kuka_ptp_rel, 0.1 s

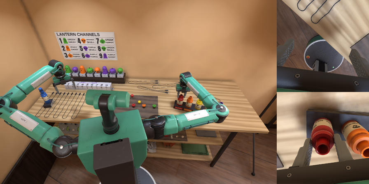R joints 78 93 -72 102 -88 96 -153, 441 -608 128, -1 0 -100, -29 -96 0, 43. L joints 127 52 -107 98 -66 99 -118, 558 308 303, 0 0 -100, 29 -96 0, 110. Torso joints 554. Base. Camera -415 -48 1010, 74 -15 -65, -22 -97 -2

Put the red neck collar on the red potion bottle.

R: PTP_REL {A1 -0.07, A2 0.01, A3 -0.05, A4 -0.03, A5 -0.02, A6 -0.12, A7 -0.04}
R: GRIP(32.8)
